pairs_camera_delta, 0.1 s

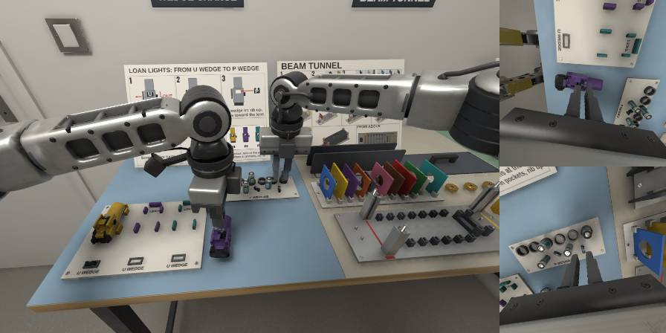R 78 20 536, 0 81 59, 100 -1 1, 14. L -59 97 407, 0 80 60, 8 -60 80, 9. Base. Camera 395, 0 -80 -59

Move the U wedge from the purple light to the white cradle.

R: position x=+0 y=+0 z=+0 grip=-1 | L: position x=+0 y=+0 z=-2 rotation rx=-0.5 ry=-2.2 rz=-2.1 grip=+1 | base forward=+0 left=+0 turn_left=+0.0
